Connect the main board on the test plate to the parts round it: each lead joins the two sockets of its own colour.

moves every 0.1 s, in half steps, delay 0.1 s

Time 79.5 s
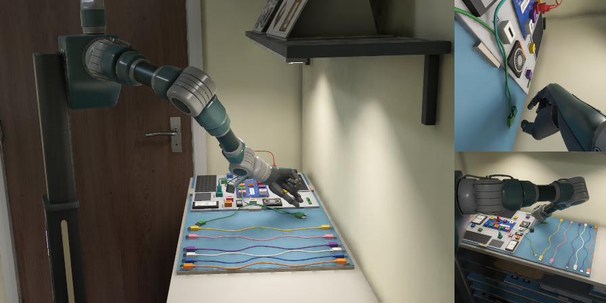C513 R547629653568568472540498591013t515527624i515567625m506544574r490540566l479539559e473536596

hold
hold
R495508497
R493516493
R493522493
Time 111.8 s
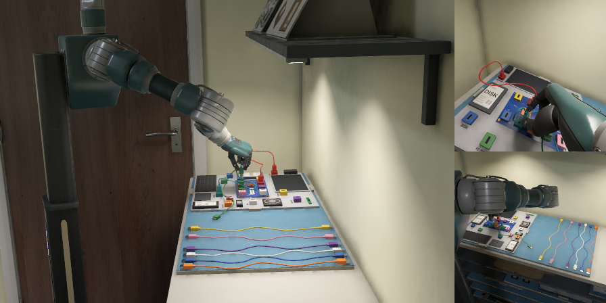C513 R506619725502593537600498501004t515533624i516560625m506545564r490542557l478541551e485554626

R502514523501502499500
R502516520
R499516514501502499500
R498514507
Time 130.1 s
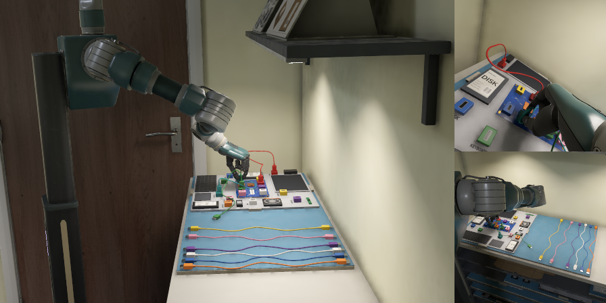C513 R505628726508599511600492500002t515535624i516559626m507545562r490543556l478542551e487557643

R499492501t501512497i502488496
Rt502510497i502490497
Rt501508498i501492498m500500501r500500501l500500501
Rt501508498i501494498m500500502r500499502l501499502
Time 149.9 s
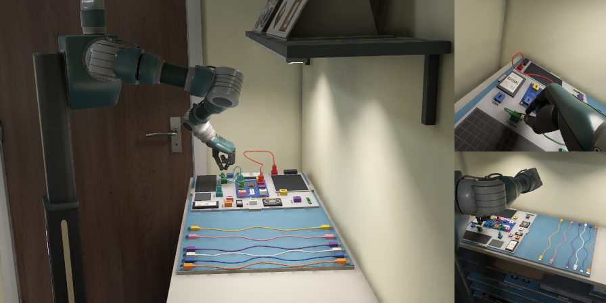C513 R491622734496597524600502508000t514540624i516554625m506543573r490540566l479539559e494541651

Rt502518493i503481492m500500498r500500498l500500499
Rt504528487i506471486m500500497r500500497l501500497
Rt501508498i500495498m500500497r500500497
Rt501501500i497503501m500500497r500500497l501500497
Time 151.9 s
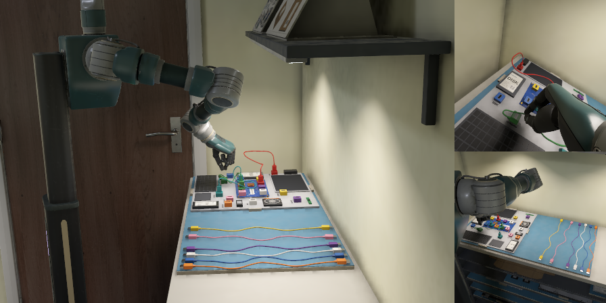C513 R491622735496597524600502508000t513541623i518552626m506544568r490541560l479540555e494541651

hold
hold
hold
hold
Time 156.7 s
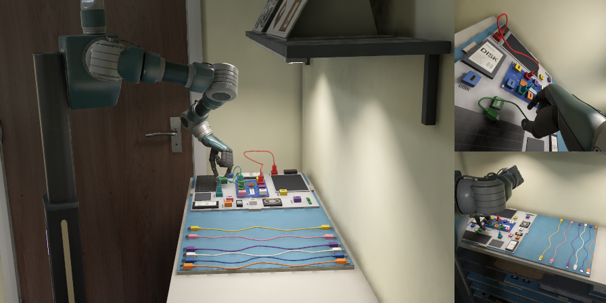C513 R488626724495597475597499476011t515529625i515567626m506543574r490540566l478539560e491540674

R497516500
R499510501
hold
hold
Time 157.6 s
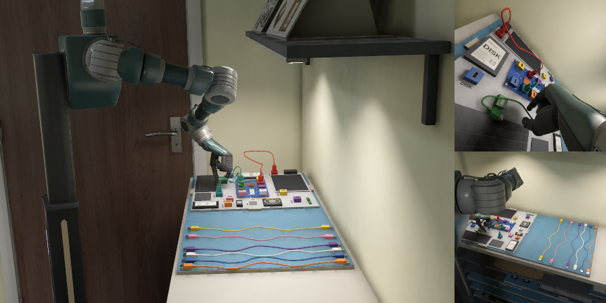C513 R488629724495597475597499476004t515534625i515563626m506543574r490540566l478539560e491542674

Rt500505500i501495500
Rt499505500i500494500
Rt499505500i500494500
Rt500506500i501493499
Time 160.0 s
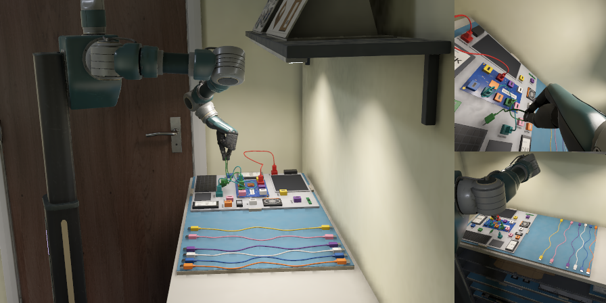C513 R494605706494597476597500477000t515541626i517551625m506545563r490542556l478541551e497525653

R521492425
R521492425
R520494426e486482421
R521496427e480482421
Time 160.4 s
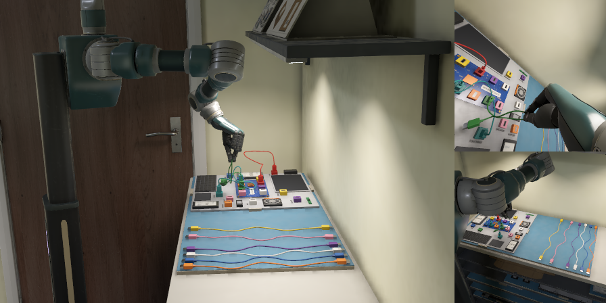C513 R499603690494597476597500477000t515541626i517551625m506545563r490543556l478542551e495521635

R521498427e476484422
R521500425
R521500425
R521502425499500501500
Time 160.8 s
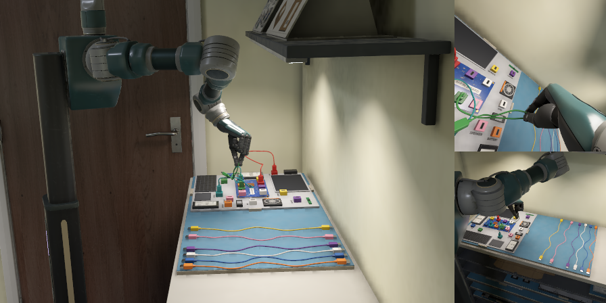C513 R504603674495597476597500477000t515541626i517551625m506545563r490543556l478542551e490518619

R521502425e454514415
R521504425
R520508423
R520510423
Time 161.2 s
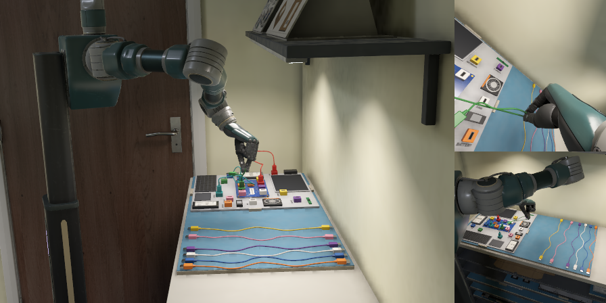C513 R509604659494597476597501477000t516540626i517550625m506545563r490543556l478542551e481520602

R522512413
R522516405e442512442
R524520395
R525528387
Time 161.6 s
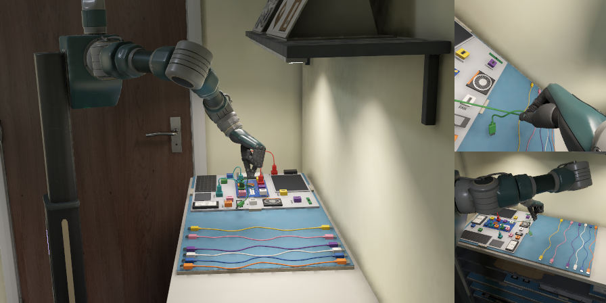C513 R513607650494597479598501479000t525538626i518546624m506545563r490543556l478542551e471521592

R491496514504498499500e519498518 B500500500
Ri500502501
hold
Rt484511497
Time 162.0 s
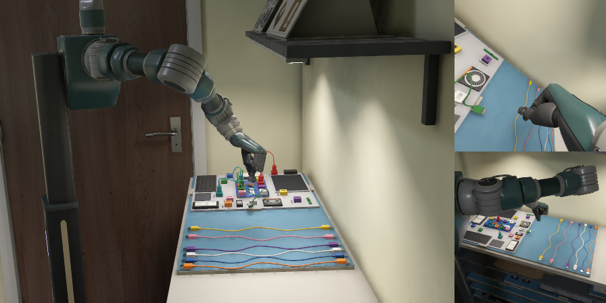C513 R513607645495598480598501480000t533547623i519539621m506545563r490543556l478542551e470522590

hold
R497498503501500501500t482496501i497512505m500499504r500499503l501499503
Rt482496500m500499507r500498506l501498505
R499498501500500500500i497512504m500499508r500498507l501498506
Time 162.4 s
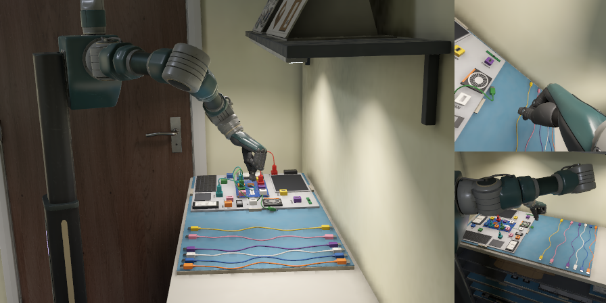C513 R513607647494598479598501480000t532546624i520540621m506545563r490543557l478541552e471522591

Rt487499499i498505502m500500506
Rm500500501r500500501l500500501
R496500501t489498500i498504502r500500499l500500499
Rt489495501i497508502m500500498
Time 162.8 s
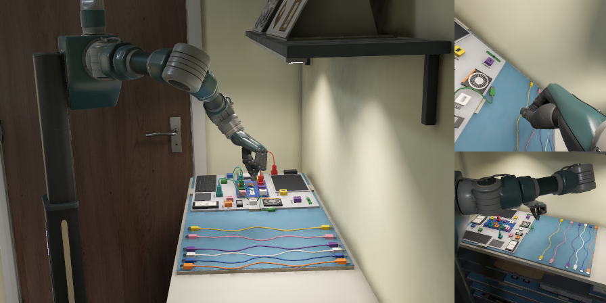C513 R514607648494598479598501480000t528547622i518544623m506544571r490541563l479539557e471522591

Rm500500501r500499500l501500500
Rt490496500i497507502r500500501l501500501
Ri496507502r500500501
Rt491498500i496506502m500500499
R497492505t494497501i496507502m500500499
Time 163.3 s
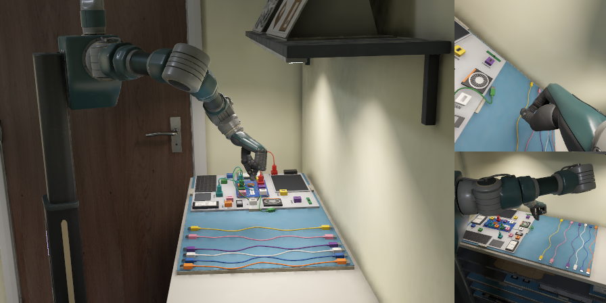C513 R513608647494598479598501480000t528546621i518543623m506544571r490541563l479539557e471522591

R495478518t493491501i494513503m500500501
R492460536t493482502i493522505m500500503r500500502l500500502
R489446563t493477502i493525504m500500503
R487444584501500499500t495485501i495514501m500500502r500500502
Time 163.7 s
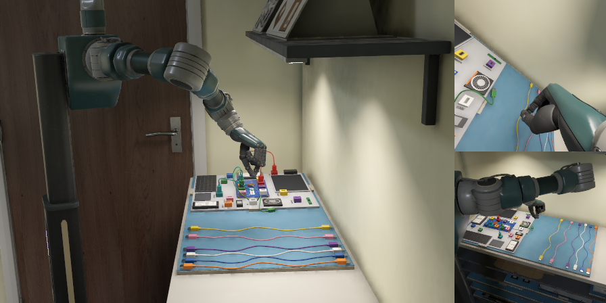C513 R513604651494598479598501480000t524539622i516556627m506544572r490541564l479539558e473521593

R485454597507496499500l500500501e545480556
R483466601511492498500t497499501i497503499r500499501
R482476602516488497500t498501501i497504499
R480488604519488497500t498501501i497504499
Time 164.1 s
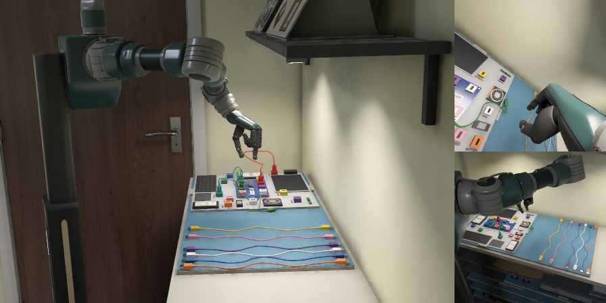C513 R510594670496599483598501483016t519524623i514566628m506543574r490541566l478539559e482517604

R480500604520486498500t498501500i497504499e532506563
R482514602520486498500i497504499
R484536593520486498500t499501500i497504499
R484560578519488497500i497504499
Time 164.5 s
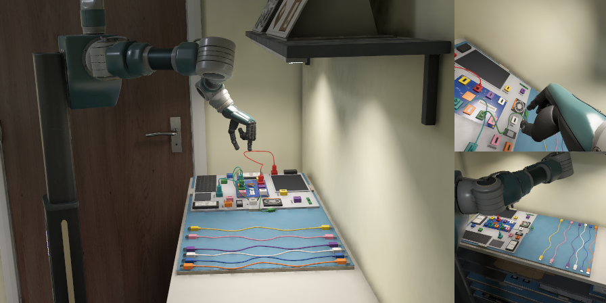C513 R507594692499600496600501492014t517525624i514566628m506543574r490540566l478539560e489519617

R489576553517488498500t499501501i497504499e508550530
R491580532514490498500i497504499e502548517
R495572515510494499500i497504499e498542507
R495560507i497504499e498534507
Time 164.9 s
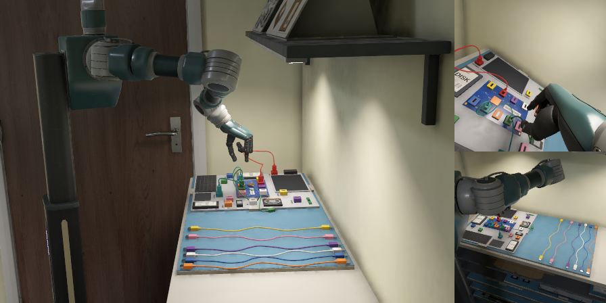C513 R505608705499600508600500500013t516526624i514566628m506543574r490540566l478539560e492528625

R497544503i497504499e498524504
R497528503i497504499e500514506
R499512501i497504499
Ri497504499
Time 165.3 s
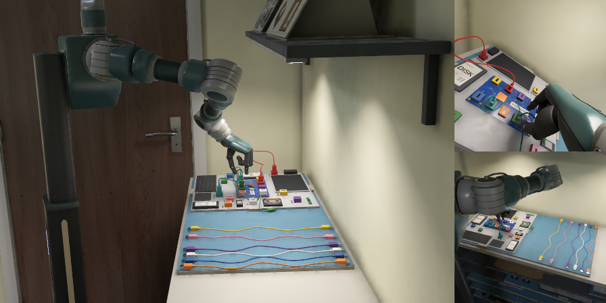C513 R505618706499599510600500501013t516526624i514566628m506543574r490540566l478539560e492534627

R497500500i497504499
Ri498503498
Ri499503498
Ri499503498
hold
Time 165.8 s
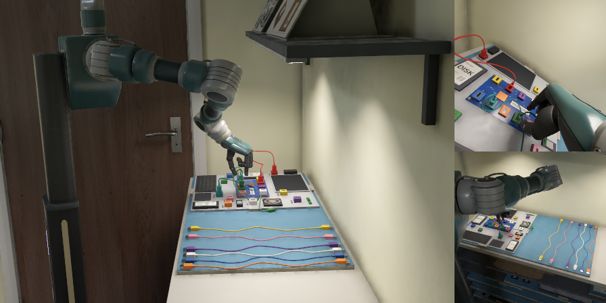C513 R505619706500599510600500501013t516526624i514566628m506543574r490540566l478539560e492534627

hold
hold
R498510507
R499520511i499500500
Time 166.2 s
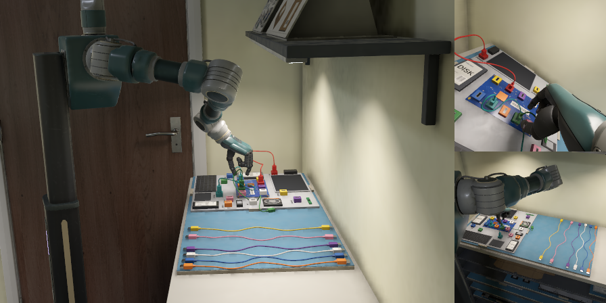C513 R505619706500599510600500501014t516526624i514568626m506544574r490540566l478539560e492534627

R499528511
R498526507t499501500
R497522503
R496514501
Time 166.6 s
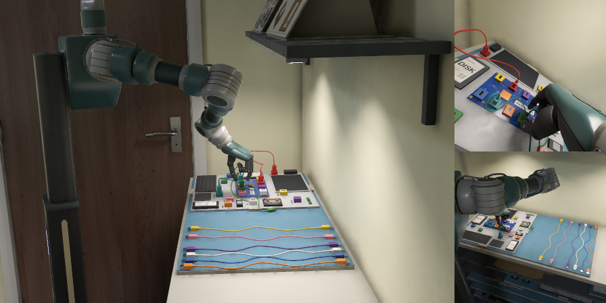C513 R506624707499599510600500501014t515527624i514568626m506544574r490540566l478539560e492538630

R497508503i500500499
Ri500499499m500500501
hold
Rt500503500i500496500
Rt500505500i500495500
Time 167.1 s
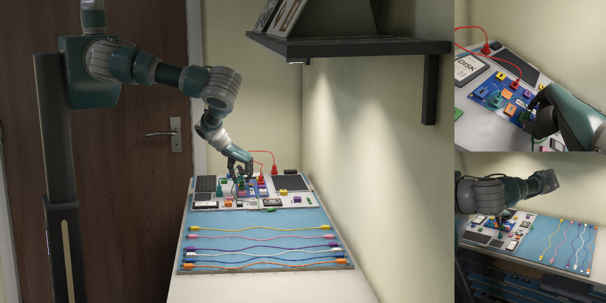C513 R506626708500599510600500501013t515527624i515567625m506543574r490540566l478539560e492539630

Rt500505500i501494500
Rt500505500i501494500
Rt500505500i500499500
Rt500505500
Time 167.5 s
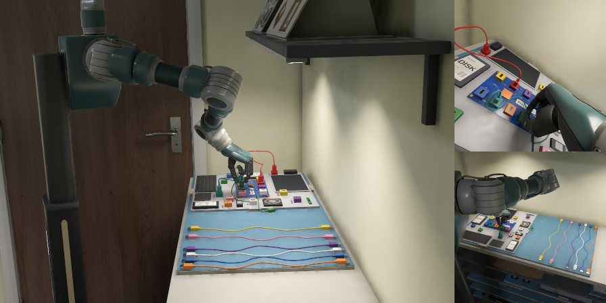C513 R506626708500599510600500501005t515532625i515562626m506543574r490540566l478539560e492539630

Rt501504499i501493499
Rt501508497i502488497m500500498r500501498l500500498
Rt501512496i502483495m500500497r500500497l501500497
Ri502484495m500500497r500500497
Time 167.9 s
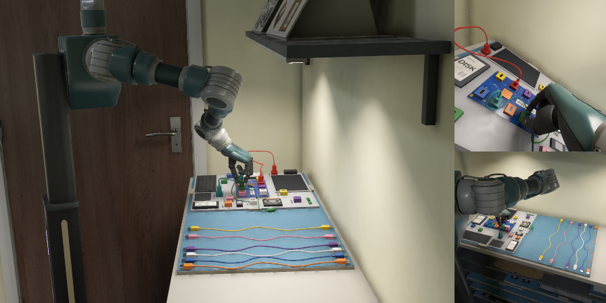C513 R505626708500599510600500501003t515534625i515562626m506543574r490540566l478539560e492539630

Rm500500497r500500497l501501497
Rm500500497r500500497
Rt501513496m500500497r500500497l500500498
Rm500500497r500500497l500500498
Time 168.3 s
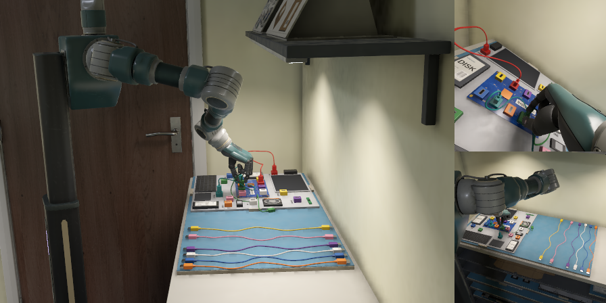C513 R506626708500599510600500501003t515534625i515560626m507544570r490540562l479540555e492539630

hold
Rm500500497r500501497l500501498
hold
Rt501512497i502487496m500500497l500501498
Rt501509498i502489497m500501498r500501499
Rt501508498i502491497
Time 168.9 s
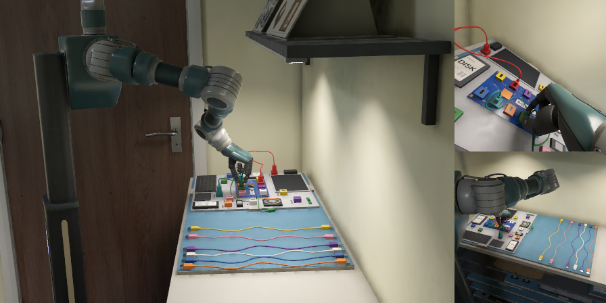C513 R506626708500599510600500501003t515534625i515560626m507544565r490541558l478541552e492539630

R497496500t500507498i501492498m500500501l500500501
R497492500t501506498i501493498m500500502r499500502
R497486500t500505498m500499503l501499502
R497482500i501493498m500500503r500500503l501499503
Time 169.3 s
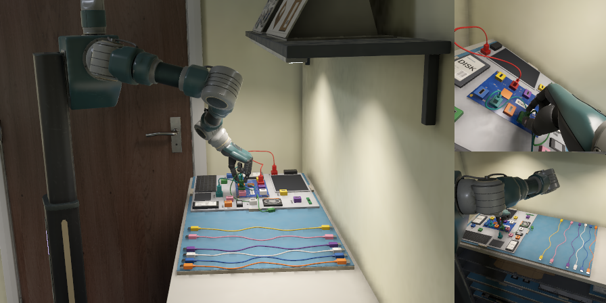C513 R505625707499599510600501501004t515533625i516560626m507544565r490542557l478541552e492539630

R497484500m500500503
Rt500502500i500497499m500500503r500500502
Rr500499502l500500502
hold
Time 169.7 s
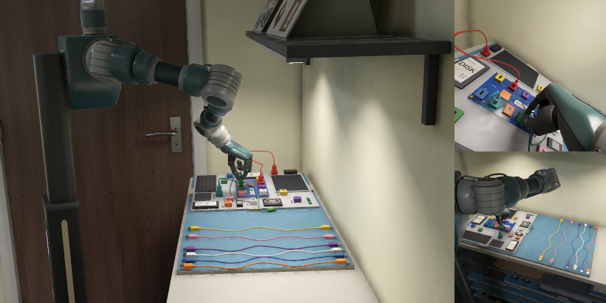C513 R505623707500599510600500501000t515537624i516555625m507544569r490541561l479540555e492538629

Rt500502499i500498499
Rt500503499i500497499
Rm500500499r500501499l500500499
Rm500500498r500501498l500500498
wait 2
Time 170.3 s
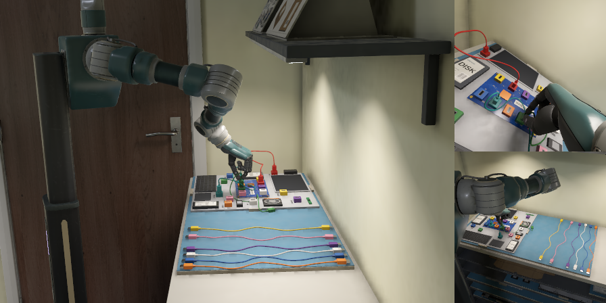C513 R505623707500599510600500501000t515538624i516554625m507544568r490541560l478540555e492538629

R499502501t501505499i501496499m500500499r500500499l501500499
R499506501i501495499m500500498r500501498l501501498e501498501
R497510500e501500504
R497516500t501506498i501494498m500501497r500501498l500501498
R496518498r500501498
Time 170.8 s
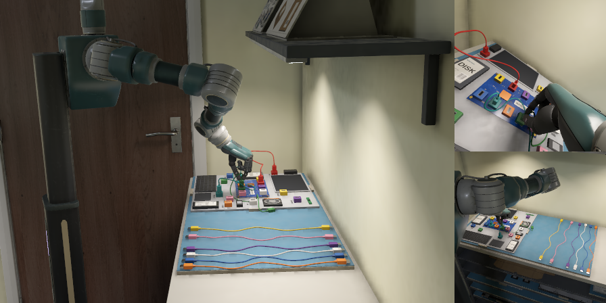C513 R506623707500599510600500501000t515538624i517554625m507544567r490542559l479541553e492537630

R495518497
R494518500i501493498
R493518501t500507498i501492497m500500499l500500499
R493520501t500509498i501491497r499500499
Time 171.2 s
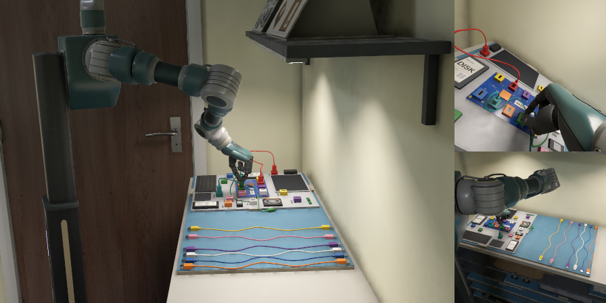C513 R506624707500599511600499501000t515538623i517554625m507545564r490543557l478541552e492538630

R494520500
hold
Rt501507498i501492497
Rt501506498i501494498
Rt501504499i501496499r500500501l500500501
R496518498t500503499i500497499m500499502r500500502l501500502
R496508498500500500500r500499502l501499502
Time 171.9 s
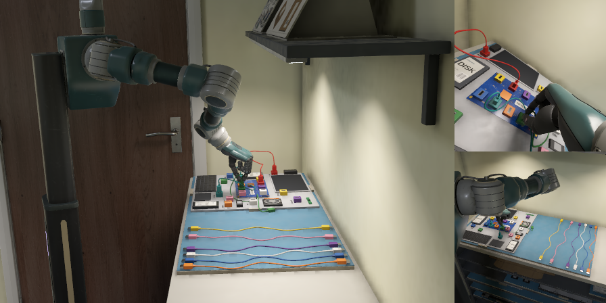C513 R506624707501599511600499501000t515538624i517554625m507545563r490543557l478541551e492538630

R496496501
R496492501t501500500i500501500m500500502r500500502l501500502
R496492501t500494500i499507500r500500504l500500502
R496490501t500490500i499512500m499499507r500499504l501499506
